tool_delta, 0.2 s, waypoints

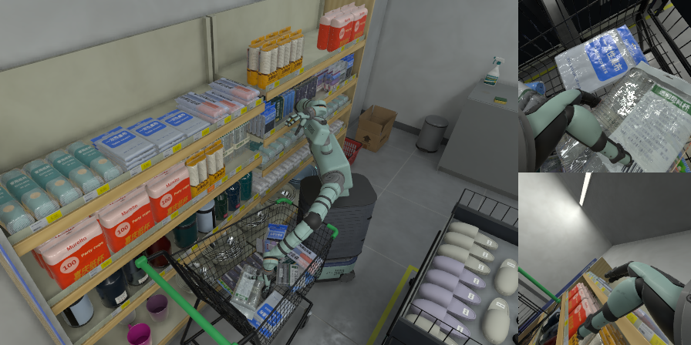R 186 869 1434, -57 65 -51, -48 -76 -43, 81, tips 13 -10 103, 18 89 104, 3 90 105. L 38 1629 1092, -71 70 12, -63 -69 36, 81, tips 12 10 103, 18 -89 104, 4 -90 105. Camera 2261, 2 62 78, 100 -3 0

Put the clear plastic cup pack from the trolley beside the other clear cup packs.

R500500500t500500500 L497507504491499501500t500500500i500500500m500501500
